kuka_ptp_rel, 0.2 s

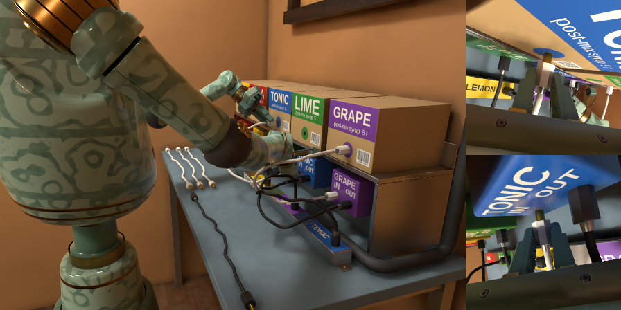R joints 47 -2 -64 52 47 -32 69, 575 118 906, 53 60 -61, 1 -72 -70, 20. L joints 29 21 8 85 91 -100 41, 570 293 1040, 53 -59 -61, 0 -71 70, 20. Torso joints 438. Base. Camera 103 -754 1253, 29 91 -28, 95 -30 -1

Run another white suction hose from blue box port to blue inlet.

R: PTP_REL {A1 1.72, A2 -1.20, A3 -1.31, A4 -4.49, A5 3.79, A6 3.22, A7 -4.23}
R: GRIP(0.0)
L: PTP_REL {A1 2.10, A2 -0.61, A3 -0.43, A4 -3.32, A5 -1.04, A6 0.66, A7 -1.62}
L: GRIP(0.0)
